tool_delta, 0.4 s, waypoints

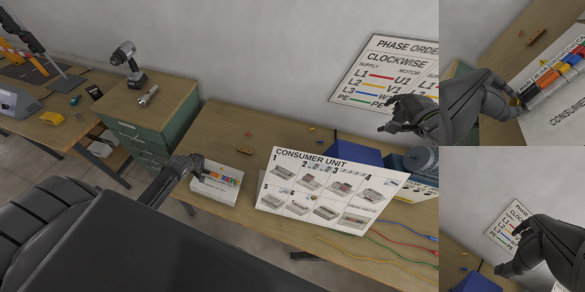R 452 314 318, 17 89 43, 33 -46 82, 42, tips 13 2 104, 13 77 105, 5 37 63, -8 34 56, -18 33 50. L -86 647 329, 0 100 0, -37 0 -93, 7, tips 12 -25 104, 14 -52 106, 6 -38 58, -8 -34 53, -18 -34 47. Base. Head 22 55. Camera 1506, 0 82 57, 100 0 0

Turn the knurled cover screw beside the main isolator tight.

R500500500500500500499t500501500m500500500r500500500l500500500 L499500500500500500493t497485497i503514496m500500499r500500500l500500500 B500500500
